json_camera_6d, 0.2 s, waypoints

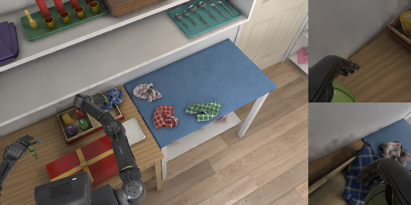R -349 14 1611, 1 51 86, 66 -65 38, 46, tips 15 17 124, 21 77 125, 4 78 125, -12 79 121, -27 81 109. L -657 245 1381, 4 54 84, 44 75 -50, 96, tips 15 12 123, 21 -106 124, 4 -106 125, -13 -107 122, -28 -104 102. Base. Camera 2206, -4 -54 -84
{"right": {"position": [-0.349, 0.014, 1.611], "rotation": [-0.752, -0.562, 0.346, 0.659, -0.650, 0.378], "gripper": 0.046, "thumb": [0.015, 0.017, 0.124], "index": [0.021, 0.077, 0.125], "middle": [0.004, 0.078, 0.125], "ring": [-0.012, 0.079, 0.121], "little": [-0.027, 0.081, 0.109]}, "left": {"position": [-0.657, 0.245, 1.381], "rotation": [0.897, -0.388, 0.210, 0.439, 0.745, -0.501], "gripper": 0.096, "thumb": [0.015, 0.012, 0.123], "index": [0.021, -0.106, 0.124], "middle": [0.004, -0.106, 0.125], "ring": [-0.013, -0.107, 0.122], "little": [-0.028, -0.104, 0.102]}, "base": [0.000, 0.000, 0.000]}

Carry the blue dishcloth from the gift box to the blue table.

{"right": {"position": [-0.347, 0.016, 1.619], "rotation": [-0.752, -0.562, 0.345, 0.659, -0.651, 0.377], "gripper": 0.048, "thumb": [0.015, 0.015, 0.124], "index": [0.021, 0.079, 0.125], "middle": [0.004, 0.078, 0.125], "ring": [-0.012, 0.079, 0.121], "little": [-0.028, 0.081, 0.110]}, "left": {"position": [-0.657, 0.245, 1.381], "rotation": [0.897, -0.388, 0.209, 0.439, 0.745, -0.502], "gripper": 0.096, "thumb": [0.015, 0.012, 0.123], "index": [0.021, -0.106, 0.124], "middle": [0.004, -0.106, 0.125], "ring": [-0.013, -0.107, 0.122], "little": [-0.028, -0.104, 0.102]}, "base": [0.000, 0.000, 0.000]}
